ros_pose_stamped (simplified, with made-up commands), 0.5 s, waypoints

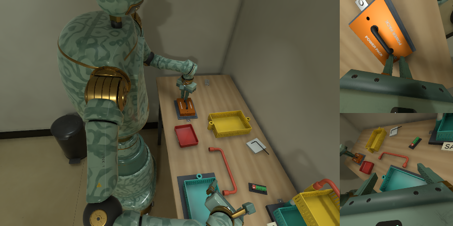R 449 -417 176, 42 68 -61, 68 -68 -29, 110. L 354 231 50, 0 -2 -100, -79 61 -1, 17. Base. Camera 204 -670 861, 5 68 -73, 100 -1 7
right_pose: {position: {x: 0.4489, y: -0.4168, z: 0.1765}, orientation: {x: -0.850, y: -0.284, z: -0.340, w: 0.285}}
right_gripper: {position: 0.1100}
left_pose: {position: {x: 0.3536, y: 0.2305, z: 0.0501}, orientation: {x: 0.440, y: -0.898, z: 0.008, w: 0.006}}
left_gripper: {position: 0.0170}
base: {forward: 0.0000, left: 0.0000, turn_left: 0.000}

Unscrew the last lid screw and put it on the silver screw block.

right_pose: {position: {x: 0.4487, y: -0.4166, z: 0.1764}, orientation: {x: -0.850, y: -0.284, z: -0.340, w: 0.285}}
left_pose: {position: {x: 0.3543, y: 0.2314, z: 0.0565}, orientation: {x: -0.129, y: -0.992, z: 0.009, w: -0.001}}
base: {forward: 0.0000, left: -0.0001, turn_left: 0.000}
